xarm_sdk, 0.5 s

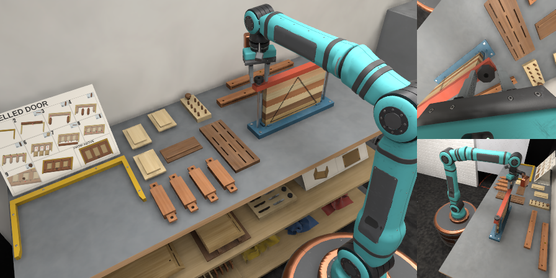R 640 110 262, 0 0 -100, 26 97 0, 44. Base. Camera -309 616 915, 72 -22 -66, -35 -93 -8
arm.set_servo_cartesian([640.2, 110.2, 262.0, -179.8, -0.1, 165.0])
arm.set_gripper_position(342)
base.move(0.0, 0.0, 0.0)

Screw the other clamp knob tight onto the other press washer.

arm.set_servo_cartesian([640.4, 110.1, 261.9, -180.2, -0.1, 235.0])
